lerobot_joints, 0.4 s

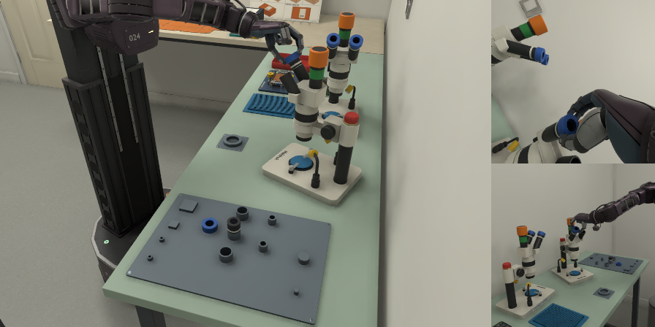R joints 105 14 -109 108 20 -70 84, 576 88 300, 66 -4 -75, 67 49 56, 30, tips 13 18 104, 20 60 105, 5 61 105, -9 36 47, -19 35 42. Torso joints 686. Base. Camera 1045 -743 651, -48 65 -59, 81 59 0
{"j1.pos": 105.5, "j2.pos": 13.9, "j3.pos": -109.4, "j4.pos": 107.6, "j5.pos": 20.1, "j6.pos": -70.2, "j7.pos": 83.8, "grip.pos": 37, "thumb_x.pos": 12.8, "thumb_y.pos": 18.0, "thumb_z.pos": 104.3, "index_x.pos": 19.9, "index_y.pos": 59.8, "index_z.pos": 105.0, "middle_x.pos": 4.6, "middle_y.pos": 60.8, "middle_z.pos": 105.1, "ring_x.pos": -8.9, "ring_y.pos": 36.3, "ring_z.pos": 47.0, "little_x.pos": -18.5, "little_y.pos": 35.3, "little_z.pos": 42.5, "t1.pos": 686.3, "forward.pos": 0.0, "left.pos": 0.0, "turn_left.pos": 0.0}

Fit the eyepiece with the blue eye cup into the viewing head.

{"j1.pos": 105.3, "j2.pos": 13.8, "j3.pos": -109.3, "j4.pos": 107.2, "j5.pos": 20.0, "j6.pos": -70.0, "j7.pos": 83.7, "grip.pos": 19, "thumb_x.pos": 13.6, "thumb_y.pos": 33.6, "thumb_z.pos": 100.6, "index_x.pos": 18.9, "index_y.pos": 51.5, "index_z.pos": 103.2, "middle_x.pos": 5.3, "middle_y.pos": 52.6, "middle_z.pos": 102.9, "ring_x.pos": -9.1, "ring_y.pos": 36.5, "ring_z.pos": 47.0, "little_x.pos": -18.2, "little_y.pos": 35.3, "little_z.pos": 42.4, "t1.pos": 686.3, "forward.pos": 0.0, "left.pos": 0.0, "turn_left.pos": 0.0}
